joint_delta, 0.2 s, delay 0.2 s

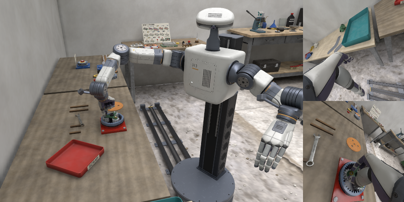R joints 101 40 -117 78 -81 109 -6, 533 -350 82, 0 0 -100, -76 -65 0, 8, tips 15 30 124, 15 63 125, 6 43 74, -10 40 66, -22 39 59. L joints -16 65 46 122 72 -89 12, 409 472 188, 0 0 -100, -100 0 0, 96, tips 15 12 123, 21 -106 124, 4 -106 125, -13 -107 122, -28 -104 102. Torso joints 611. Base. Camera 1121 652 705, -62 -65 -44, -72 69 -1

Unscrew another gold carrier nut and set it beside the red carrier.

R492496504479517503524501t500500500i500500500m500500499r500500499l500500500 L500499499500499501500500 B500500500
